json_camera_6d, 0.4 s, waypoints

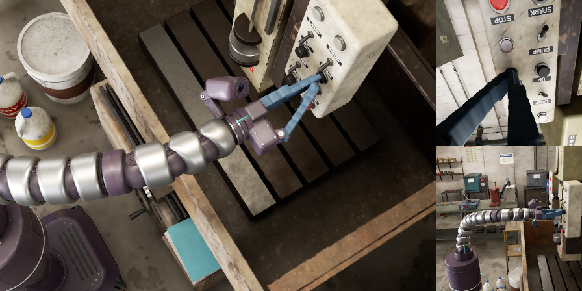R 202 -129 1321, 85 -48 21, -52 -82 25, 0. Camera 2820, 5 -31 -95
{"arm": {"position": [0.202, -0.129, 1.321], "rotation": [-0.049, 0.318, 0.947, -0.522, -0.816, 0.247], "gripper": 0.000}}

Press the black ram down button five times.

{"arm": {"position": [0.193, -0.123, 1.317], "rotation": [-0.047, 0.316, 0.948, -0.519, -0.818, 0.247], "gripper": 0.000}}
